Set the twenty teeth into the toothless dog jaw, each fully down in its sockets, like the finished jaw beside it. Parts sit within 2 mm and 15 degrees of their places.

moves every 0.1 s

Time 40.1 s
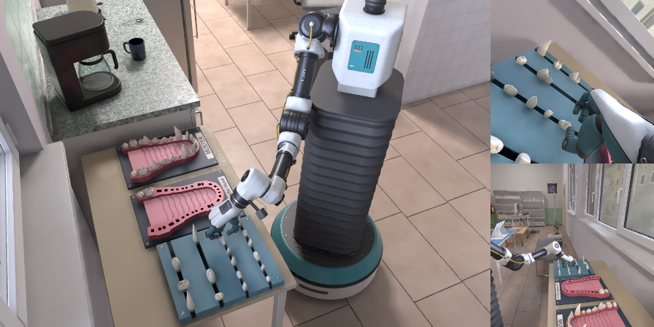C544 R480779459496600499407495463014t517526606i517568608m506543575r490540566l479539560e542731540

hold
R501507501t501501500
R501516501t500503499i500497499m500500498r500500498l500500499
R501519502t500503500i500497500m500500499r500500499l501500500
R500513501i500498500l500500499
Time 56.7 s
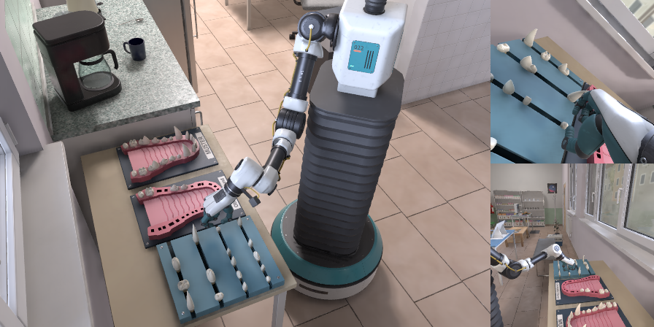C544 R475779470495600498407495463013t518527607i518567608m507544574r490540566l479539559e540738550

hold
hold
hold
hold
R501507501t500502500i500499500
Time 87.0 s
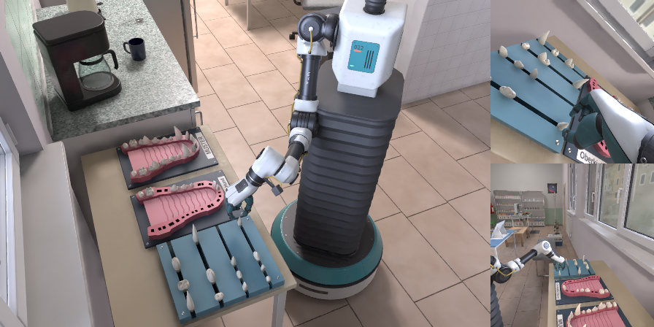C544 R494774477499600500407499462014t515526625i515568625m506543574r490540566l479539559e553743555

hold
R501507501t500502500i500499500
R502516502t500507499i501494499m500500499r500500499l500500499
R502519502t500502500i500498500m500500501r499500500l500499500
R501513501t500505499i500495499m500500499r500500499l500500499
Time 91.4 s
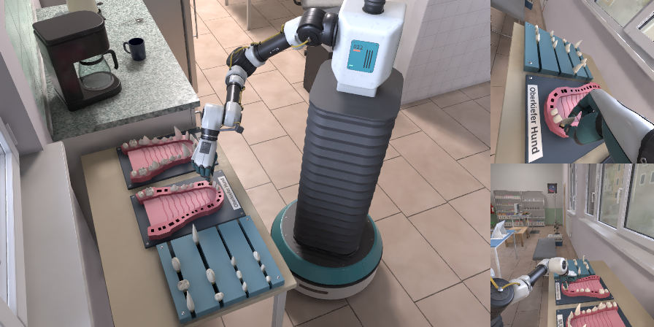C544 R467774521500600499470499405001t515535624i516559625m507543567r490541560l478541554e498719621

hold
R500498500499500500500
R499499501495500499500
R498500502493500499500
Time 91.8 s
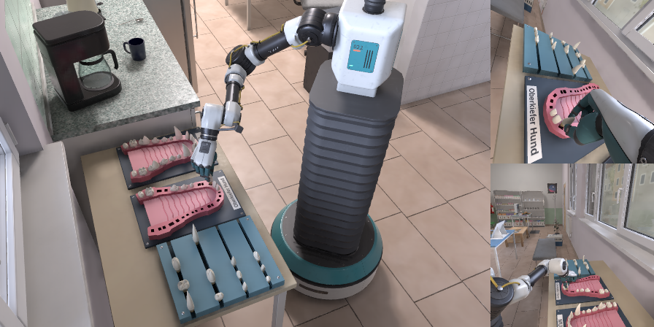C544 R467774521501600495470495405001t515535624i516559625m507543567r490541560l478541554e497717622

R499503502
R500504501
R502505500
R501505499
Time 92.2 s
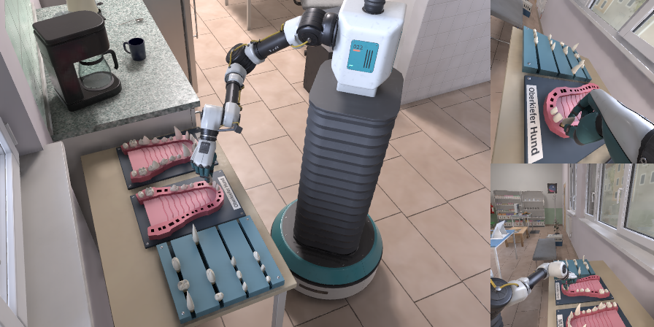C544 R467776521501600492470493405001t515535624i516559625m507543567r490541560l478541554e497716623

R501505499
R501505499
R501505500
R501505500
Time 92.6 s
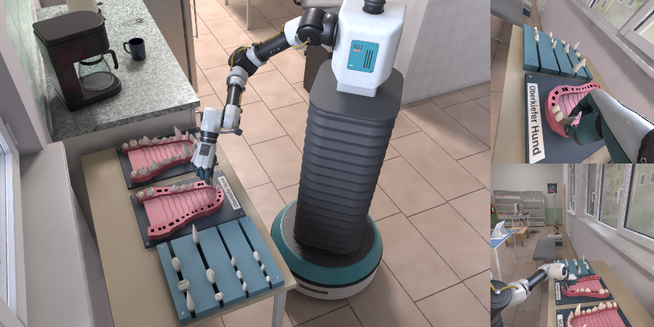C544 R467778521501600492470493405001t515535624i516559625m507543567r490541560l478541554e499719623

R501505499
hold
R501500499
hold
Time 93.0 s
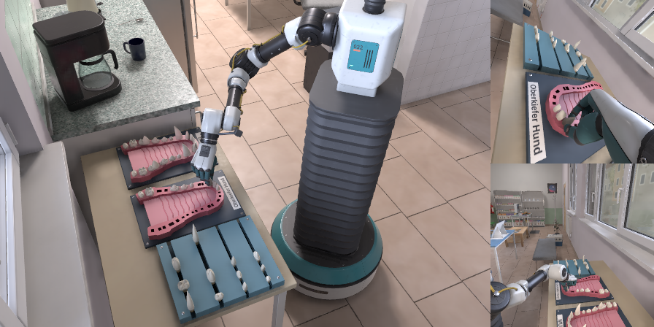C544 R467780521501600492470493405001t515535624i516559625m507543567r490541560l478541554e501721622

hold
Rt500503499m500500501
R501498499t500501500i500499500m500500501
Rt500499500i500501500m500500499
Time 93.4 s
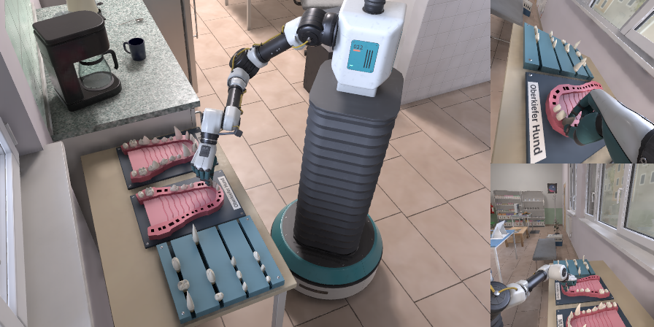C544 R467779521501600492470493405002t515534624i516560625m507543568r490541560l478541554e501721622

R501497499t500497500i500504500m500500499
R501495500t500497500
R501491500
R500481499500501499500t500498500m500500502r500500502l500500502
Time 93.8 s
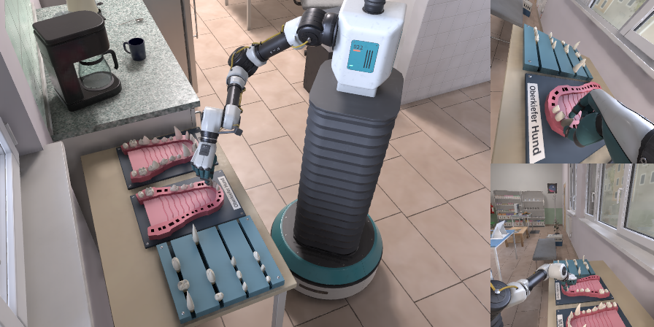C544 R467777521501600492470493405007t515531624i516563625m507543567r490541560l478541554e499719623

R500470495500504498500t500494500i499505500m500499504r500500503l501499504
R497463480499511495500t500493500i499506500m500498504r500500503
R495465463498518492500t500495500m500499503l501499503
R493475447496522490500m499500502r500500502l500500502
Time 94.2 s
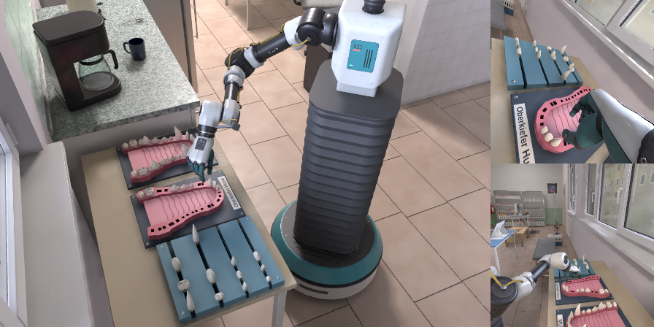C544 R465765512507599489454494411016t515525624i515569625m507542571r490541563l479539558e496718618

R492487441496523489500l500500501
R492495436495524489500m500501502r500500502l500500501
R492498435494525490500r500499501
R493499435493525491500r500499501
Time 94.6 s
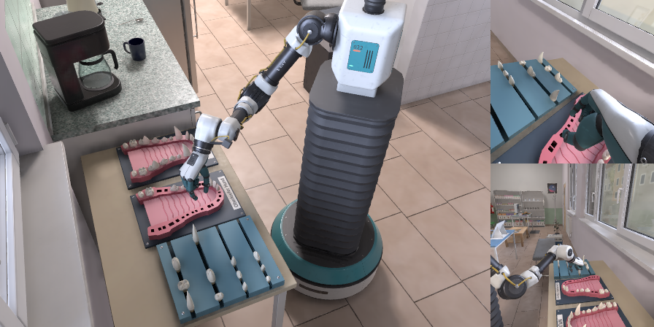C544 R461763487517596478428497431017t515524624i515569625m507543573r490541566l478539560e509735587

R493501435492525492500m500501501
R492506439491525493500
R493515445491524494500
R496522464493518496500
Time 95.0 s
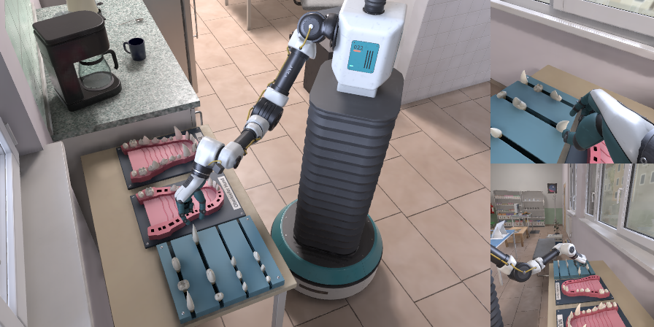C544 R458766464517591462410499457017t515524624i515569625m507543574r490540566l479539560e519734559

R500526483496511498500
R500521498498505500500
R500513502
hold
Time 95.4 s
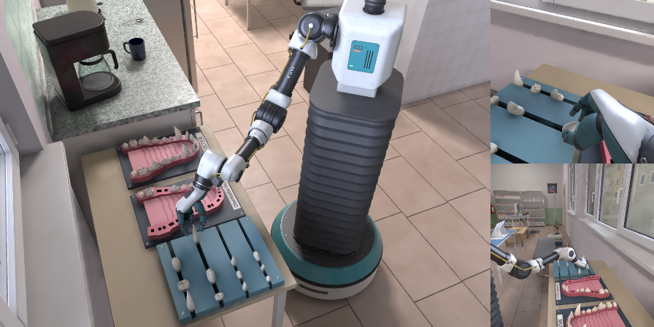C544 R458774461516590459407499463017t515524624i515569625m507543574r490540566l479539560e523733555

hold
hold
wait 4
R501498502
hold
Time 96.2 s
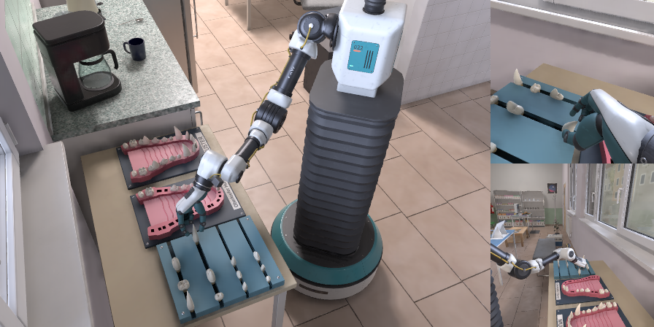C544 R458774461515590459407499463017t515524624i515569625m507543574r490540566l479539560e523733555

R501498502
R501497501
hold
hold
R501506501t500501500i500499500
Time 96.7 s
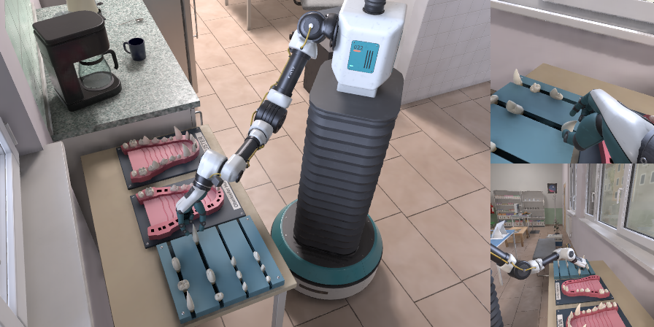C544 R458774462515590459407499463017t515524624i515569625m507543574r490540566l479539560e523733555

R501514501t501506499i501495499m500500499r500500499l500500499
R502518501t500503500i500497500m500500501r500500501l501500500
R502513501t500503500i500498500m499500500r500500499
R502507501t500502501i500498501m500500501r500500501
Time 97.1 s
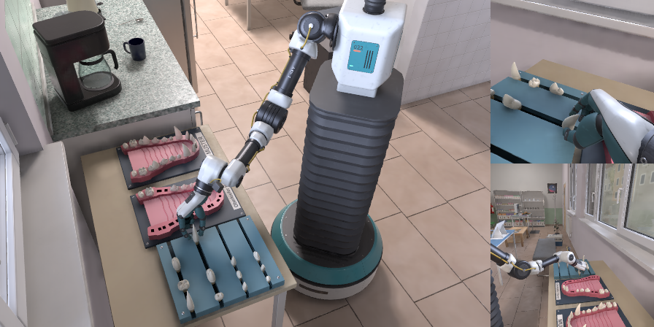C544 R458780462515590459407499463011t515528624i515566625m506543574r490540566l479539559e523733555

Rt500503500i500496500
R501500501t500504500i500495500
Rt500505500i500495500
Ri501495500
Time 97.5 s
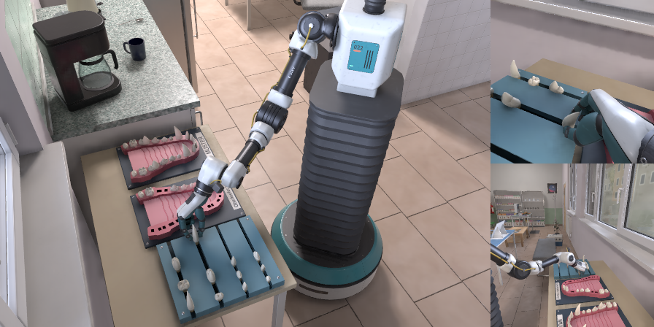C544 R458781462515590459407499463006t515532625i515562626m507543574r490540566l479539560e523734555

R501498500t500502499i500498499
Rt500506498i501494498m500500498r500500498l500500499
Rt500509497i501492497m500500497r500500497l500500497
Rm500500497r500500497
Ri501492498m500500497r500500497l501500497
R501495501t501509498m500500497r500500497
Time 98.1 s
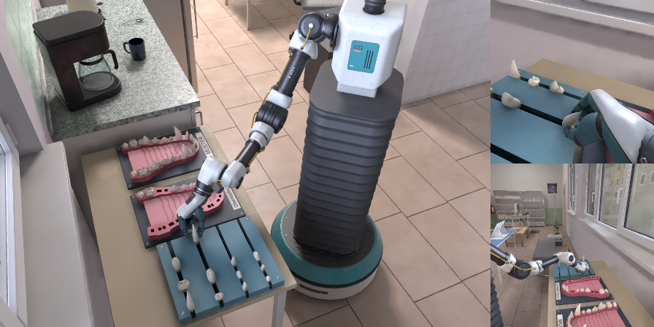C544 R458781462515590459407499463005t515532624i516561625m507544571r490540563l479539556e523733554

R501490501m500500497r500500497l500500498
R501479502500499500500m500500497r500500497l500500498
R501470505500496500500
R499470521500485500500m500500497r500501497l500501498
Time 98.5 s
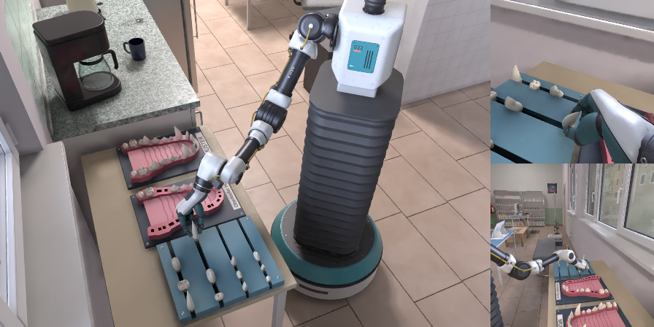C544 R458775462516590459408499462005t515533624i515561625m507544567r490540559l479540554e522734556

R498479539500473500500
R498489551500464500500m500500497l500501498
R498494553500461500500r499501499
R499497553500461500500
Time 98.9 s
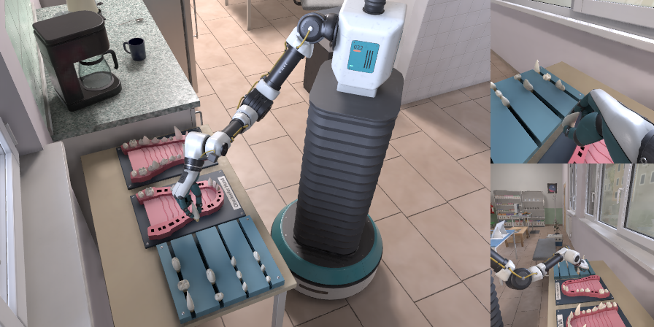C544 R458770479531590469430499428005t515533624i515561625m507544564r490541557l479541552e509733576

R500498553500460500500m500501499r500501499l500501499
R500498555500459500500
R499497557500458500500
R499499558500458499500r499502499
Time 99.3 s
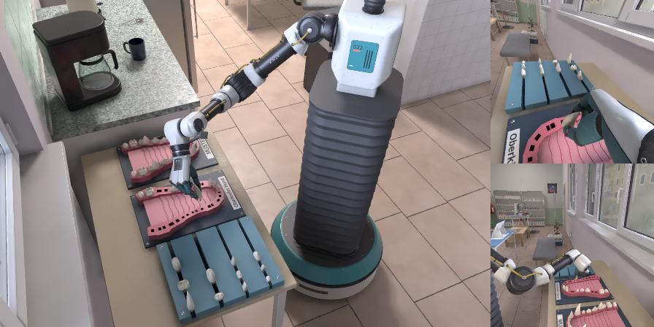C544 R458770500542590489476499403005t515533624i515561625m507545563r490542556l478542551e495722589

R500499555500460499500
R501503544500469499500
R501507532500481500500
R501508518500491500500
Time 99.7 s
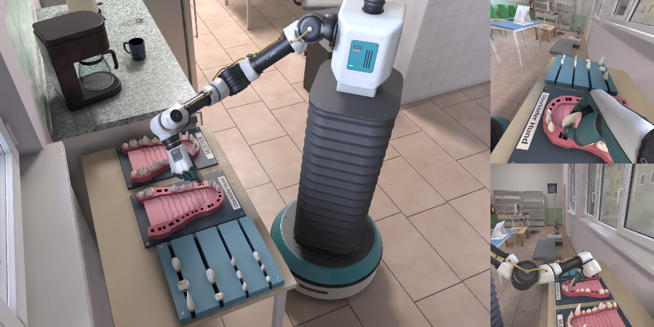C544 R458772518543590507518499402005t515533624i515561625m507545563r489543556l478542551e491717589

R501504510
R501500503
hold
hold
hold
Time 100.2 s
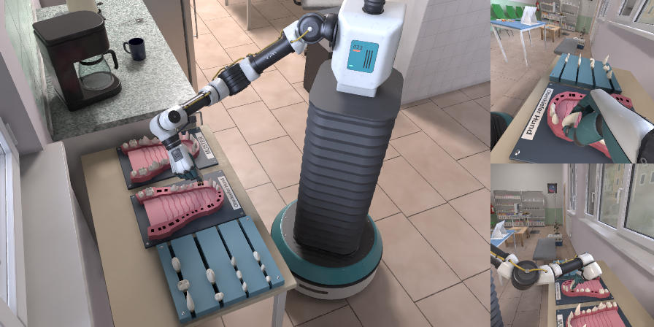C544 R458773520543590508521499402005t515533624i515561625m507545563r489543556l478542551e491717589

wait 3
R502498500
R503498500
hold
hold
R501498501
hold
hold
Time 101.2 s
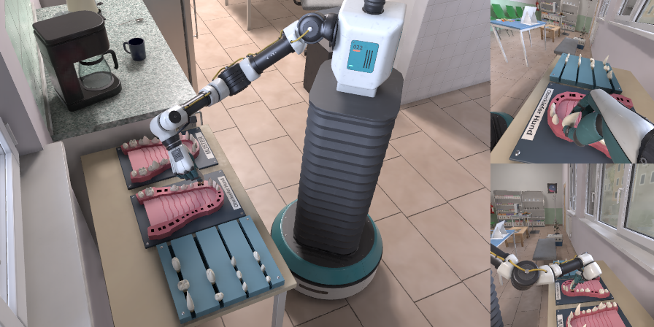C544 R458773520543590508521499402005t515533624i515561625m507545563r489543556l478542551e491717589

R501499501500501499500
R500501501
R501503501
R502504500
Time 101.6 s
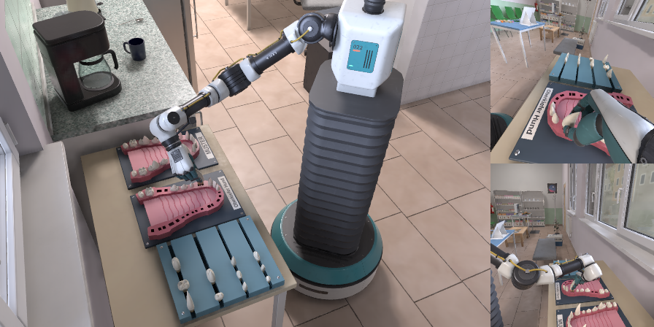C544 R458775521544589508520499402005t515533624i515561625m507545563r489543556l478542551e491717588

R502504500
R502504500
R501504500
R501504500
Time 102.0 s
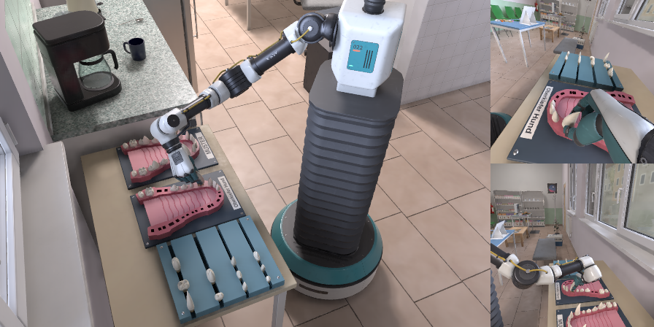C544 R458777520544589508520499402005t515533624i515561625m507545563r489543556l478542551e492718587

R501504501
R502504501
R502504501
R502502500
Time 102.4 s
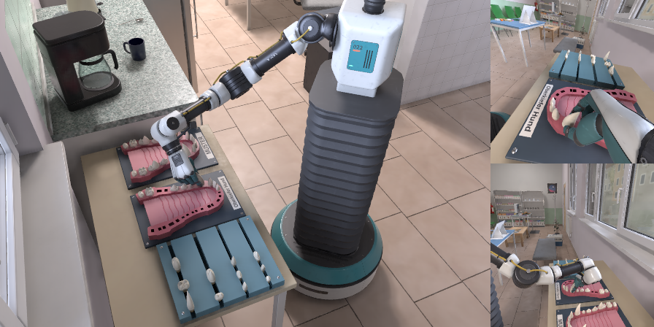C544 R458779521544589508520499402005t515533624i515561625m507545563r489543556l478542551e492718585

R502500500
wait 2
Rt501505499i501495499
R502498501t500501500i500499500
Rt500498500i500502500
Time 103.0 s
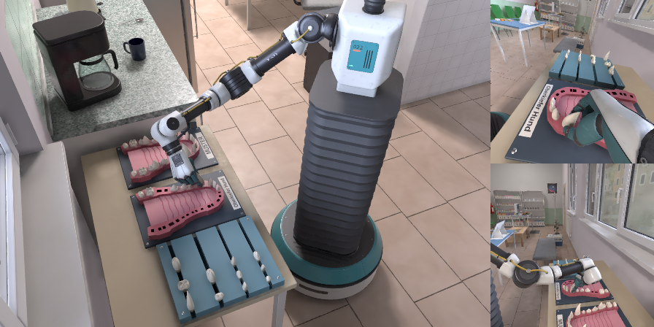C544 R458779521544589508520499402007t516532625i515562626m507545563r489543556l478542551e492718585

R502497501t500496500i500504500
R501495500t500495500i500504500
R501491500t500497500m500500501r500499501l500500501
R502479500499500500500m500499505r500498504l500498504
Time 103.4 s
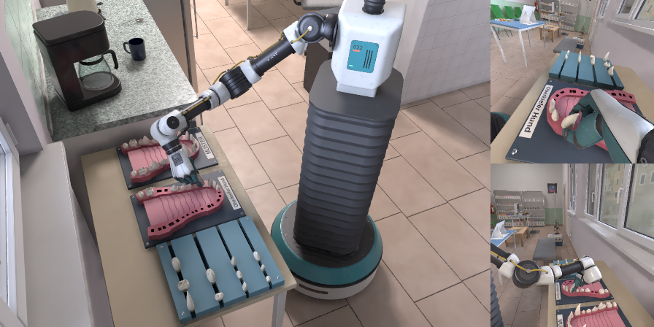C544 R458778520544589508520499402013t515527625i515566626m507545564r490543556l478542551e492718586

R502467501m499498507r500499503l500499503
R501456502m499498505r500499506l501498505
R502454501m500499504l501500503
R502468501m500500502r500500504l500501503
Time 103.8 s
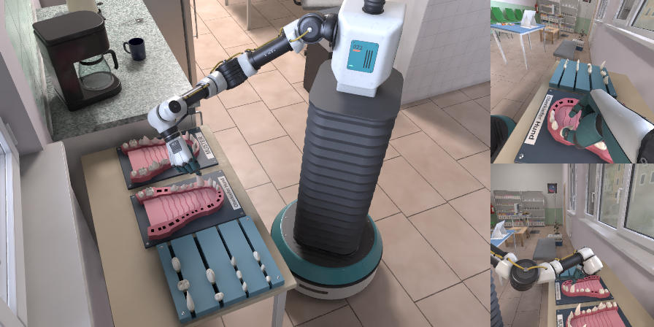C544 R458762520544590507520498402012t515527625i515566626m506542571r490541563l478540557e488713593

R502485500m500500502r500500502l500500502
Rm500500502r500500502
hold
Rm500501502l501500501
Rr500499501l501500501
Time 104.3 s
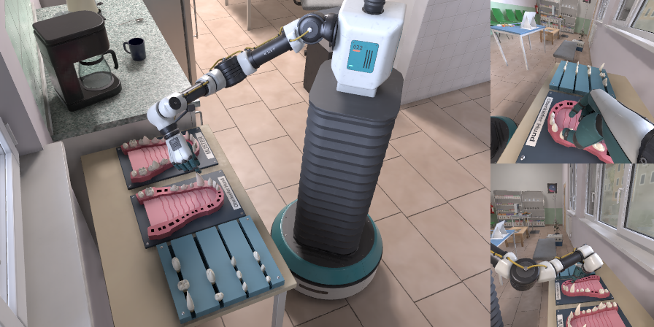C544 R458761520544589507520498402012t515527625i515566626m507542573r490541565l478540559e487712594

B501501500
Rl500499501 B506504503
B516511508
B528520514
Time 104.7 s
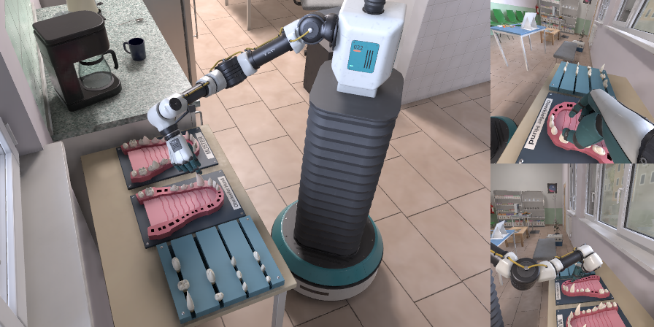C544 R459761517544589507521497402012t515527625i516566626m506543574r490540566l478539560e488712590

B537526518
B541529520
B538527519
B532523516
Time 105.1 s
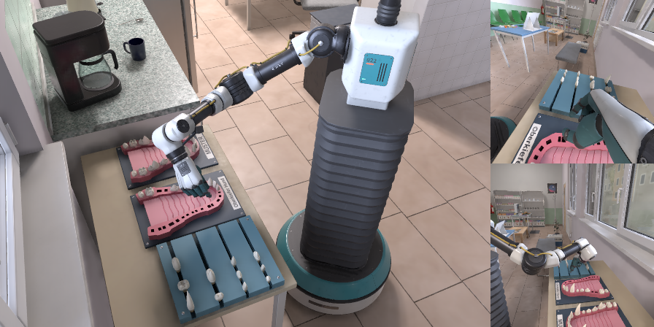C544 R469761489543589510526498403012t515527625i516566626m506543574r490540566l478539560e493712566

B523516511
B510508505
hold
hold
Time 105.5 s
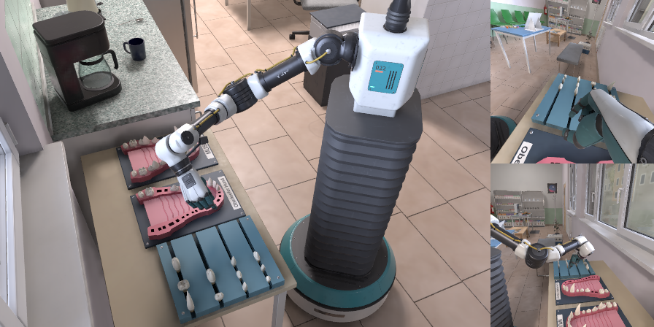C544 R472761480543589511528498404012t515527625i516566626m506543574r490540566l478539560e496711557

R502498502
hold
hold
hold
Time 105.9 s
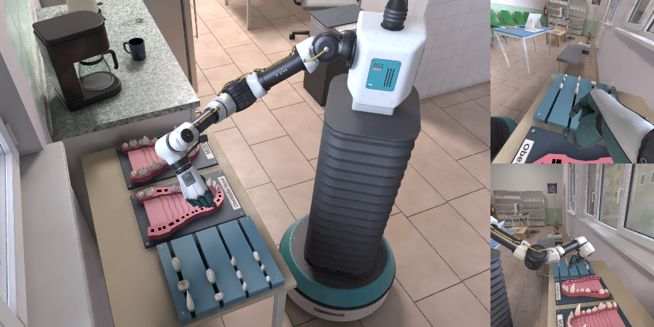C544 R472761481543589511528498404012t515527625i516566626m506543574r490540566l478539560e496712557

hold
hold
hold
R502498501t499497501i499505501
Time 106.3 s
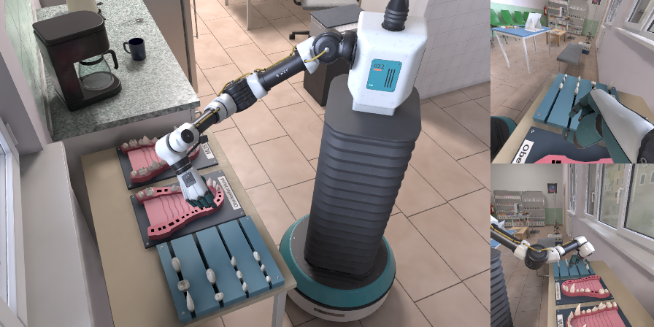C544 R472761481543589511528498404012t515527625i516566626m506543574r490540566l478539560e496712557

Rt499486502i498517502
Rt499472501i499530500
Rt501467498i501531497
Rt501475496i501521496
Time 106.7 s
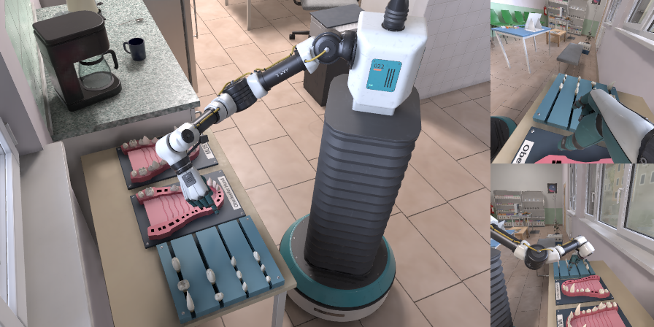C544 R473761481543589511528498404054t515501626i514596626m506543574r490540566l478539560e496712557

hold
hold
hold
hold
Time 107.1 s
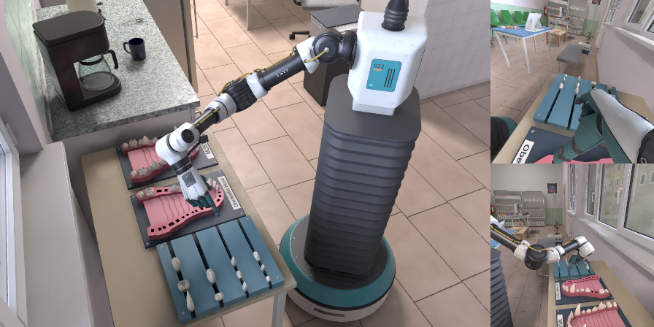C544 R472761481543589511528498404071t515488623i515604624m506543574r490540566l478539560e496712557

R508492493499507503500t500511501i500493501
R516487485499515506500t500516500i500488501
R525488478499523509500t500514498i500489500
R529493476498526511500t500511493i500493498
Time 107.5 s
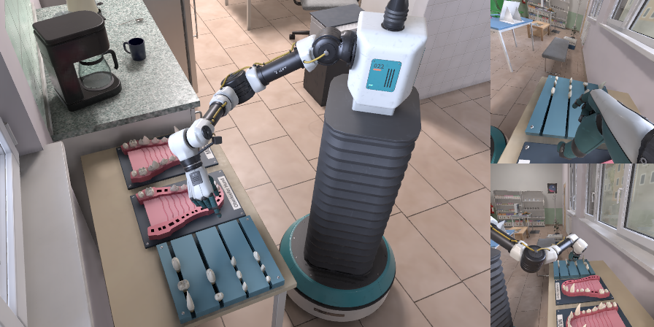C544 R478758474537593502507499400048t515504622i515591626m506543574r490540566l478539560e495710566

R530496475498527511500t500512485i500491488
R529497476499525510500t501510485i501488482
R527498476500524509500t501511490i501490485
R525498476501524509500t501510496i501491493
